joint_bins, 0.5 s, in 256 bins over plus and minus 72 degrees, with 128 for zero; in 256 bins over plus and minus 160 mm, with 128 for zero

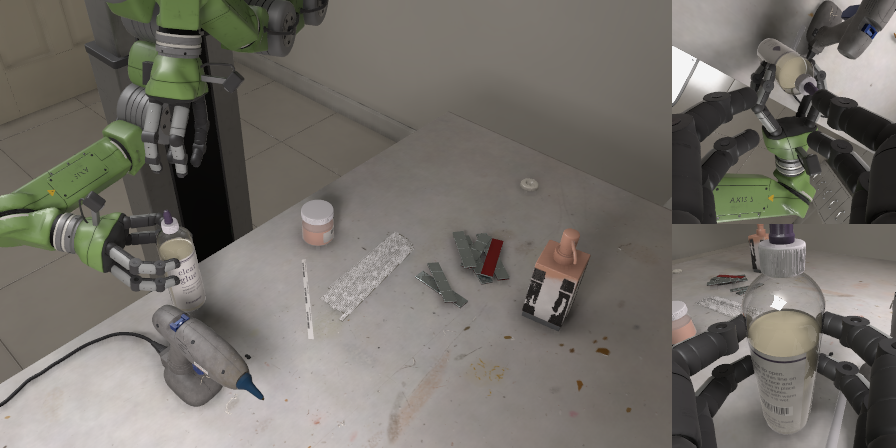R joints 77 -42 52 81 141 -150 58, 336 -298 126, 78 60 -18, 61 -80 0, 43, tips 18 -28 145, 18 30 146, -18 30 146, -18 -29 146. L joints -63 -3 84 50 58 -145 -114, 307 -251 268, 15 -31 -94, 56 -76 34, 39, tips 18 28 147, 18 -27 147, -18 -28 147, -18 27 146. Torso joints 654. Camera 989 -619 782, -53 54 -65, 71 70 0

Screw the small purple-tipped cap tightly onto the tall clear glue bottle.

129 158 129 102 133 124 136 56 128 128 128 128 128 128 128 128 128 128 128 128 130 105 130 159 120 141 128 127 128 136 129 128 120 128 128 120 129 128 136 128 128
